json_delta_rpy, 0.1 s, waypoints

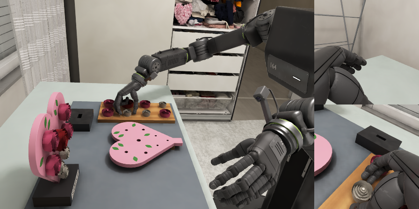R 596 -170 41, -3 40 -91, 99 12 2, 40, tips 13 13 105, 20 66 105, 5 65 105, -8 34 55, -18 33 50. L 485 360 211, 77 -15 -62, -38 -88 -27, 81, tips 13 10 103, 18 -89 104, 3 -90 105, -11 -90 102, -24 -88 86. Base. Camera 653 646 480, -18 -88 -44, -98 16 8

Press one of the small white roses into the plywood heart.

{"right": {"position": {"x": -1.0, "y": 0.2, "z": -0.1}, "rotation": {"roll": 0.0, "pitch": 0.9, "yaw": 0.0}, "thumb": {"thumb_x": -0.1, "thumb_y": 0.1, "thumb_z": -0.4}, "index": {"index_x": 0.0, "index_y": -0.1, "index_z": 0.0}, "middle": {"middle_x": -0.2, "middle_y": -0.2, "middle_z": -0.1}, "ring": {"ring_x": 0.0, "ring_y": -0.2, "ring_z": 0.1}, "little": {"little_x": 0.2, "little_y": 0.0, "little_z": -0.1}}, "left": {"position": {"x": -0.4, "y": -0.2, "z": 0.6}, "rotation": {"roll": -0.2, "pitch": -0.4, "yaw": -0.3}}, "base": {"forward": 0.0, "left": 0.2, "turn_left": 0.0}}
